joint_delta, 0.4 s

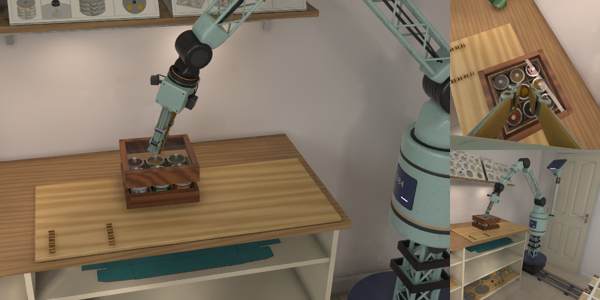R joints 5 40 97 -21 25 45, 933 -136 166, 30 -18 -94, -53 -85 0, 22. Torso joints 158. Camera 1190 1565 1066, -24 -85 -47, -97 26 2

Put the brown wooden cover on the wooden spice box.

R498518507469479530479
